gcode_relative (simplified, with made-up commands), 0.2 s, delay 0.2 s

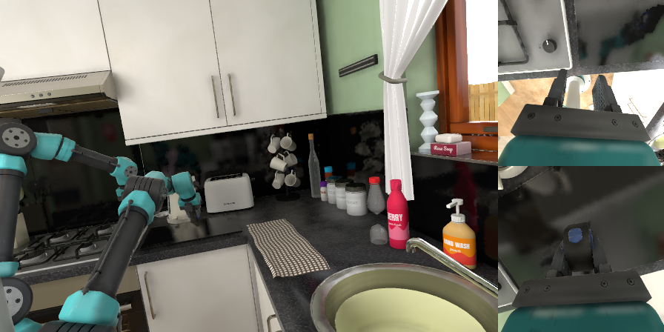R 777 253 98, 39 25 -89, 53 -85 0, 32. L 559 378 184, 14 8 -99, 50 -86 0, 44. Camera -161 -808 488, 79 59 -14, 58 -80 -13

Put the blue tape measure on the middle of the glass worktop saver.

T1 G91 G1 X1.8 Y9.0 Z-15.7 A-0.2 B0.1 C0.4 S0.0
